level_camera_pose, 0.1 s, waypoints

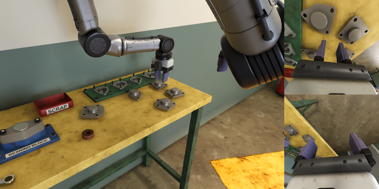R 307 242 611, 0 100 0, 34 0 -94, 94. L 103 393 910, 0 100 0, 79 0 -61, 33. Base. Camera 1323, 1 47 88, 100 -2 0
R577561403500600500534500406094 L526598478500600500579500439033 B500500500

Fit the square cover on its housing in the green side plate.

R577560403 L541600473500600500592500461058
